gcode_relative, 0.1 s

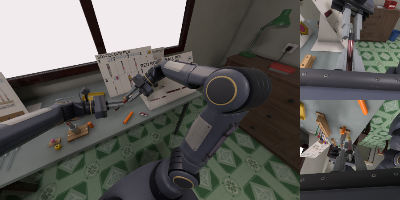R 417 -124 173, 6 82 -56, -93 -16 -34, 19. L 419 -77 149, -6 -96 -26, -100 7 0, 12. Base. Camera 43 -40 526, 62 -34 -71, -48 -88 0

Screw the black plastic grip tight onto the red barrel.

T1 G91 G1 X0.0 Y0.0 Z0.0 A0.0 B0.0 C0.0 S0.0
T2 G91 G1 X0.0 Y0.0 Z0.0 A0.0 B0.0 C0.0 S0.2
